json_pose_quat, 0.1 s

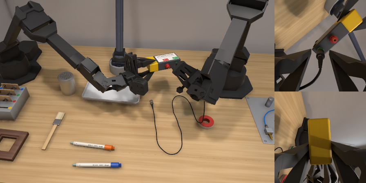R 161 148 148, -62 79 0, -15 -11 98, 32. L 183 243 160, -93 -30 -20, 8 -71 70, 35. Camera 870 134 662, -74 -5 -67, -7 100 1
{"right": {"position": [0.161, 0.148, 0.148], "rotation": [0.167, 0.292, -0.646, -0.685], "gripper": 0.032}, "left": {"position": [0.183, 0.243, 0.160], "rotation": [0.332, 0.750, -0.188, -0.540], "gripper": 0.035}}

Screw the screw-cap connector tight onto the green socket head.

{"right": {"gripper": 0.022}, "left": {"position": [0.182, 0.244, 0.162], "rotation": [0.332, 0.750, -0.187, -0.541], "gripper": 0.016}}
